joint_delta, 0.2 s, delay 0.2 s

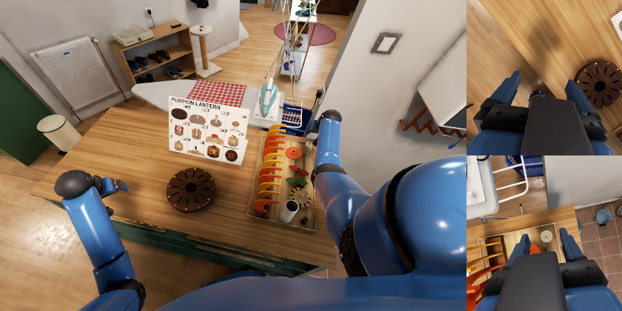R joints 37 42 49 3 -61 -6, 639 -634 1001, 42 -27 -87, -54 -84 0, 62. L joints 12 11 115 0 -104 0, 536 311 1078, 37 8 -93, 21 -98 0, 94. Torso joints 811. Base. Camera 100 -25 1729, 58 -18 -80, -30 -95 0

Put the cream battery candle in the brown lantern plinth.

R499502503499495501500 L499504502500493501500 T476 B500501501
